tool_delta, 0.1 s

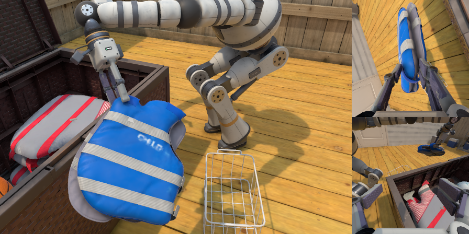R -270 357 1267, 49 43 -76, -81 -9 -58, 120. L -152 387 674, 35 79 -50, -51 61 61, 41. Camera 1010, -1 56 83, 100 1 0

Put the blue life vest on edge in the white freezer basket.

R500500500 L457502544485485487488
